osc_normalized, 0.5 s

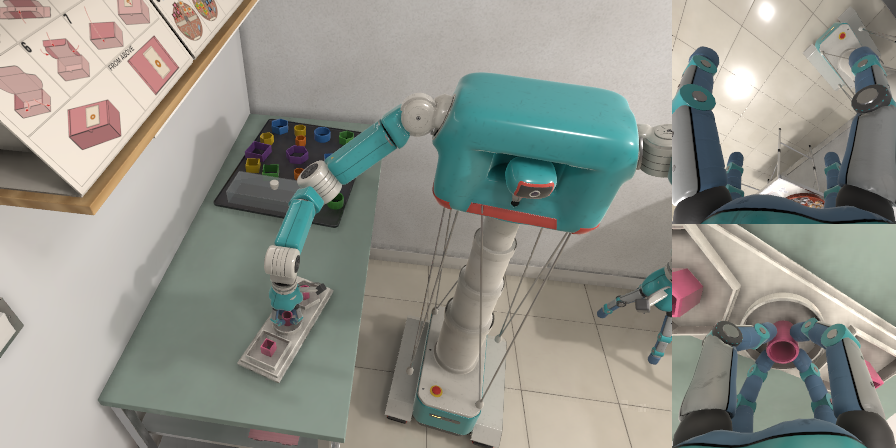R 445 -501 902, 0 0 -100, 91 -40 0, 23, tips 0 -18 122, 17 0 123, 0 19 122, -20 0 123. L 474 213 1223, 0 0 -100, 0 -100 0, 126, tips 0 73 123, 73 0 123, 0 -73 123, -73 0 123. Base. Camera 1098 -183 1929, -69 -20 -69, -29 96 1

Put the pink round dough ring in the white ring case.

[-0.004, -0.003, 0.114, 0.000, 0.002, 0.009, 0.35, 0.000, -0.085, 0.008, 0.108, 0.000, 0.009, 0.000, 0.089, 0.008, -0.093, 0.000, 0.010, 0.000, 0.000, 0.000, 0.000, 0.000, 0.000, -1.00, 0.000, 0.000, 0.000, 0.000, 0.000, 0.000, 0.000, 0.000, 0.000, 0.000, 0.000, 0.000, 0.000, 0.000, 0.000]
